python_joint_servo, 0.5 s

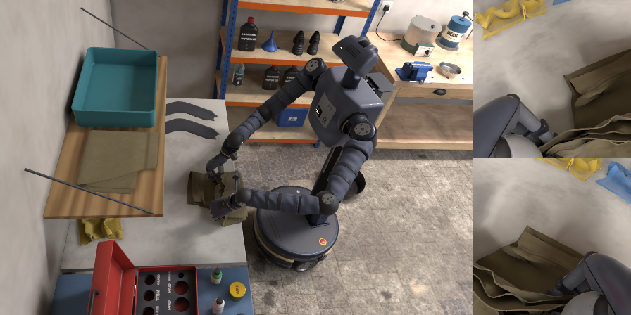R joints 44 -1 -46 73 17 -76 61, 609 67 851, -12 33 -94, 98 -13 -17, 0, tips 16 38 125, 21 51 126, 4 48 126, -12 47 122, -28 49 110. L joints 64 43 -76 72 80 -49 22, 638 221 850, -21 -28 -94, -97 18 17, 0, tips 14 -35 125, 21 -51 126, 2 -49 126, -12 -47 122, -28 -49 110. Torso joints 714. Base. Camera 1001 1087 2204, -28 -62 -73, -95 28 13
right.servo_j([0.762, -0.009, -0.803, 1.279, 0.301, -1.329, 1.059])
right.gripper.move(0.000)
right.move_thumb(0.016, 0.038, 0.125)
right.move_index(0.021, 0.051, 0.126)
right.move_middle(0.004, 0.048, 0.126)
right.move_ring(-0.012, 0.047, 0.122)
right.move_little(-0.028, 0.049, 0.110)
left.servo_j([1.113, 0.743, -1.328, 1.249, 1.401, -0.852, 0.386])
left.gripper.move(0.000)
left.move_thumb(0.014, -0.035, 0.125)
left.move_index(0.021, -0.051, 0.126)
left.move_middle(0.002, -0.049, 0.126)
left.move_ring(-0.012, -0.047, 0.122)
left.move_little(-0.028, -0.049, 0.110)
torso.move(0.714)
base.move(0.000, 0.000, 0.000)

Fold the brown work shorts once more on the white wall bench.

right.servo_j([0.760, -0.011, -0.803, 1.273, 0.294, -1.326, 1.067])
right.move_thumb(0.020, 0.075, 0.105)
right.move_index(0.019, 0.028, 0.115)
right.move_middle(0.005, 0.037, 0.120)
right.move_ring(-0.012, 0.048, 0.122)
right.move_little(-0.028, 0.050, 0.110)
left.servo_j([1.113, 0.737, -1.328, 1.241, 1.400, -0.859, 0.384])
left.move_thumb(0.020, -0.075, 0.106)
left.move_index(0.019, -0.029, 0.115)
left.move_middle(0.006, -0.037, 0.120)
left.move_ring(-0.012, -0.048, 0.122)
left.move_little(-0.027, -0.049, 0.110)
